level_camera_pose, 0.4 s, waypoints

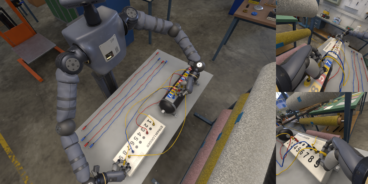R -144 898 76, 28 61 74, 93 0 -36, 0, tips 19 36 106, 19 56 107, 7 45 63, -10 44 55, -22 42 51. L 190 794 471, -81 57 -13, -16 1 99, 0, tips 18 -35 106, 19 -56 109, 7 -45 63, -10 -43 56, -22 -42 51. Base. Camera 978, -6 85 52, 100 8 0
R464724269528561574593500464000t500500500i500500500m500500500r500500500l500500500 L547699368419557487484501599000t500500500i500500500m500500500r500500500l500500500 B500500500

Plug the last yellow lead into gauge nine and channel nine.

R463717269529561574593500464000t501511495i502488493m500501499l500500499 L548699368419557487484500599000t503478485i505521483m500500501
